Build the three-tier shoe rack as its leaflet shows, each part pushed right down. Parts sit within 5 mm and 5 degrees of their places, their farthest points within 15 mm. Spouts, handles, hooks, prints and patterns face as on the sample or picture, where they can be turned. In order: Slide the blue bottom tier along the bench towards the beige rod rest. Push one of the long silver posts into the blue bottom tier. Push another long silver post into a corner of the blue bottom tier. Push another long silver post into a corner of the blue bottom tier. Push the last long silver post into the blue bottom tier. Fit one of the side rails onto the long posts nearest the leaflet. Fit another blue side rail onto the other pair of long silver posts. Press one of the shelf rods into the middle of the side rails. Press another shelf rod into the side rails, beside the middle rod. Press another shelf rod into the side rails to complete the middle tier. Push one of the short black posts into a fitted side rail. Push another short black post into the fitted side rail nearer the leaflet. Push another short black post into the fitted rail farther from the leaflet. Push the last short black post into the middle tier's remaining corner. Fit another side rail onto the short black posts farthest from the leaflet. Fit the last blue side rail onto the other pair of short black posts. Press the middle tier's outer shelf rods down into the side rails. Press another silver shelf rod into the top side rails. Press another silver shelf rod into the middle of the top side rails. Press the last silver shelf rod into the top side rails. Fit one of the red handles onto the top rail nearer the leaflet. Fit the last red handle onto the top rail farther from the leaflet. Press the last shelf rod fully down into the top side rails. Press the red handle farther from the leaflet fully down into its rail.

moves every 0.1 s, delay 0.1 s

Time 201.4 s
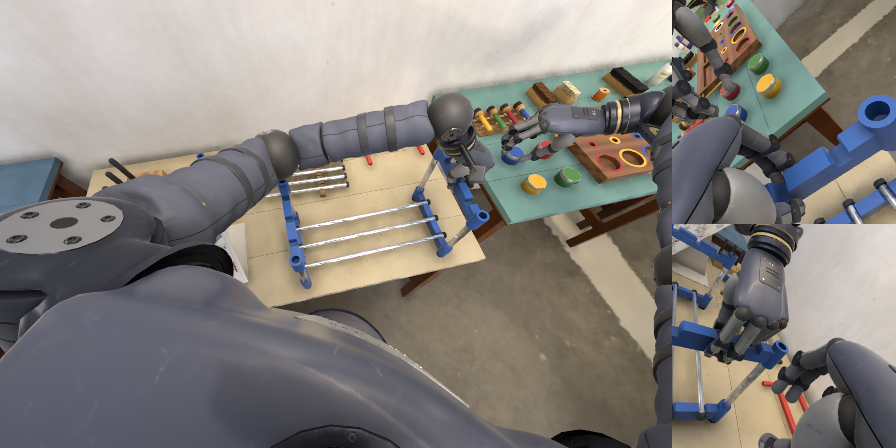C564 R606604346467594511411466530036t515521624i524572626m506572625r490540566l479539560e614570266 L575617334500600503402501482012t515469624i524442625m507442625r490457556l478458551e474588330 E525563

hold
L499501500
L500503500498500499500
L500504501
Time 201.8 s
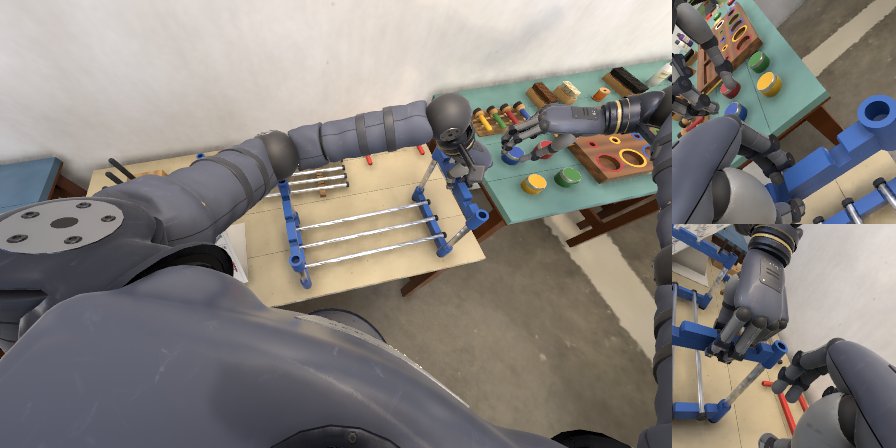C564 R606604346467594511411466530036t515521624i524572626m506572625r490540566l479539560e614570266 L575618334501600501402501481012t515469624i524442625m507442625r490457556l478458551e473589330 E525563

L499503500498500500500
L499502500
hold
hold
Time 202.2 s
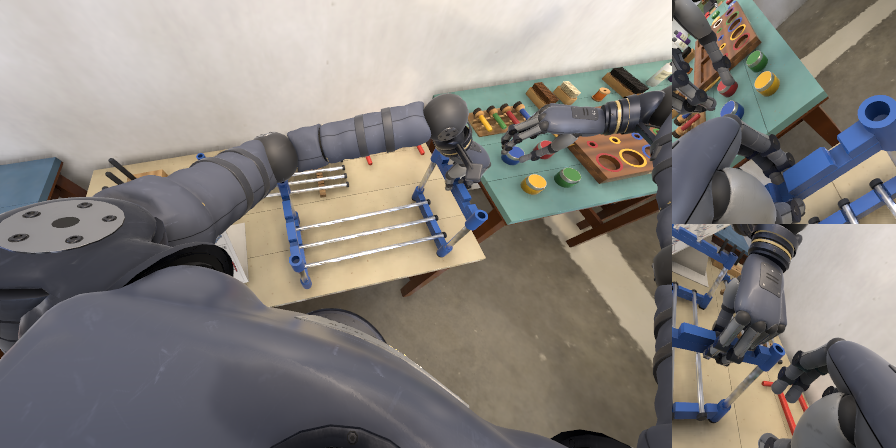C564 R606604346467594511411466530036t515521624i524572626m506572625r490540566l479539560e614570266 L575619334501600499402501481012t515469624i524442625m507442625r490457556l478458551e473589330 E525563

L500502500
L500506500
L500509500
L500511500
L499512500
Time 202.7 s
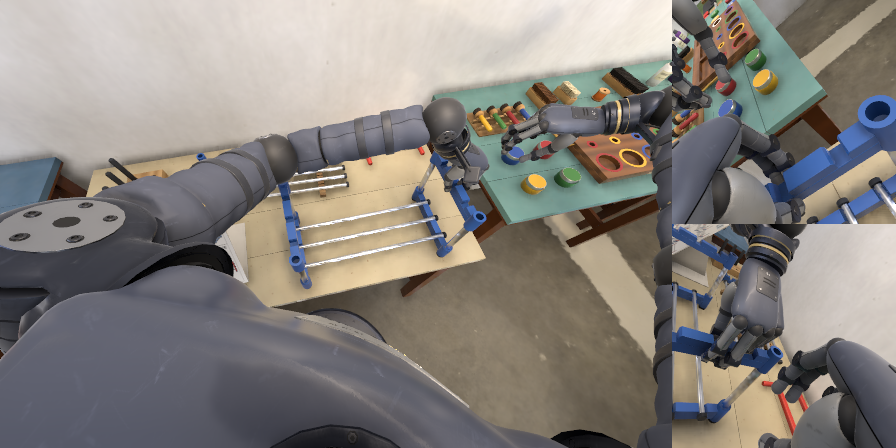C564 R606604346467594511411466530036t515521624i524572626m506572625r490540566l479539560e614570266 L575621335501600499402501481012t515469624i524442625m507442625r490457556l478458551e473590329 E525563

L499513500500500501500
L498511500
Lt503472489i497511495
hold
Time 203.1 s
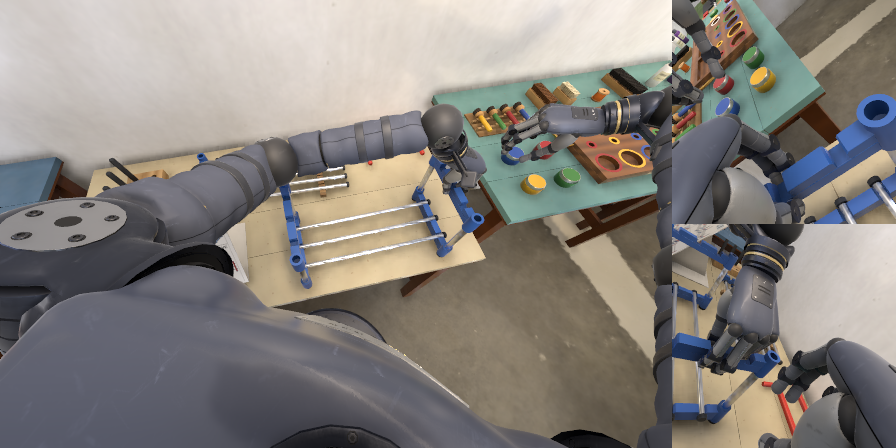C564 R606604346468594511411466530036t515521624i524572626m506572625r490540566l479539560e614570266 L575623335501600500402501481012t515469624i524442625m507442624r490457556l478458551e473591329 E525563

L498510501
Lt502479493i499508498m498511495
L499507501t500493498i500503499m499504498
L500503501t500501500i500499500m501500500
L500502501500500500500t500502500i500498500m501498500
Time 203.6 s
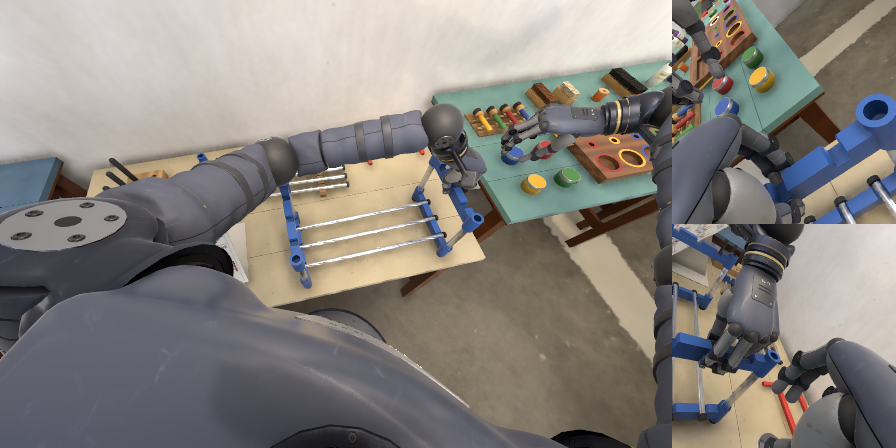C564 R606604346468594511411466530036t515521624i524572626m506572625r490540566l479539560e614570266 L575623335501600500402501481014t515470624i523441625m506442624r490457556l478458551e473591329 E525563

L500499500t500503500i500497500m501497500
L500486499t500503500i500496500m500496500
L500471500t500509500i500490500m500488500r500502504l501502503
L500464500501502502500t500506500i500490500r500501503l501503504
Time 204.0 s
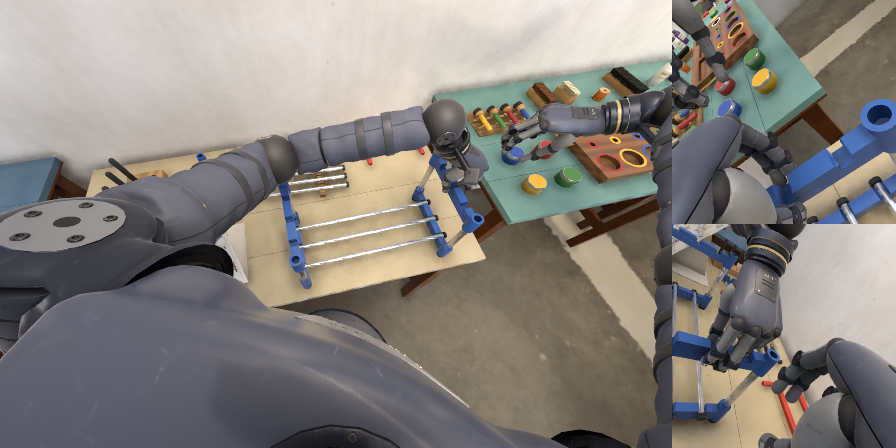C564 R606604346467594511411466530036t515521624i524572626m506572625r490540566l479539560e614570266 L575619335501600500402501481022t515474624i523437625m507438624r490457556l478458551e473590329 E525563

L498463500503506505500m499492500r500502507l500501503
L488467503505511508500r500500504l500501502
L476473507506515511500r500500504l500500502
L460484512506519513500r500500502
